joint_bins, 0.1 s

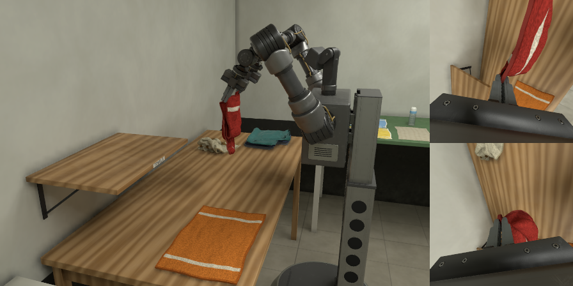R joints 150 17 -105 112 -74 25 94, 484 -115 447, 49 0 -87, -87 0 -49, 4. L joints 152 18 -108 113 -71 26 94, 483 125 448, 49 0 -87, -87 0 -49, 3. Torso joints 693. Base. Camera -24 1668 765, 32 -89 -31, -94 -34 -2

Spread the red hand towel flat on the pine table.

127 129 130 134 129 130 134 6 128 128 130 135 129 128 135 8 127 128 128 128
